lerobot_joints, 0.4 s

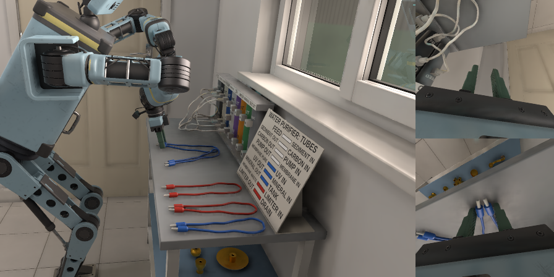R joints 123 14 -116 120 -114 75 -57, 400 -43 14, 25 -5 -97, 21 98 0, 36. L joints 150 40 -112 123 -92 98 -43, 465 246 223, 25 42 -87, -86 51 -1, 28. Torso joints 366. Base. Camera 270 -1324 524, 22 91 -35, 97 -21 8
{"right_j1.pos": 122.8, "right_j2.pos": 14.4, "right_j3.pos": -115.8, "right_j4.pos": 119.6, "right_j5.pos": -114.0, "right_j6.pos": 74.6, "right_j7.pos": -57.0, "right_grip.pos": 33, "left_j1.pos": 150.4, "left_j2.pos": 39.8, "left_j3.pos": -112.1, "left_j4.pos": 122.7, "left_j5.pos": -91.7, "left_j6.pos": 97.9, "left_j7.pos": -43.1, "left_grip.pos": 25, "t1.pos": 366.3, "forward.pos": 0.0, "left.pos": 0.0, "turn_left.pos": 0.0}

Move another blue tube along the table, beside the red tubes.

{"right_j1.pos": 122.6, "right_j2.pos": 14.3, "right_j3.pos": -116.1, "right_j4.pos": 119.5, "right_j5.pos": -114.5, "right_j6.pos": 74.5, "right_j7.pos": -56.7, "right_grip.pos": 0, "left_j1.pos": 150.4, "left_j2.pos": 39.8, "left_j3.pos": -112.1, "left_j4.pos": 122.7, "left_j5.pos": -91.7, "left_j6.pos": 97.9, "left_j7.pos": -43.2, "left_grip.pos": 25, "t1.pos": 366.1, "forward.pos": 0.3, "left.pos": 0.0, "turn_left.pos": 0.0}
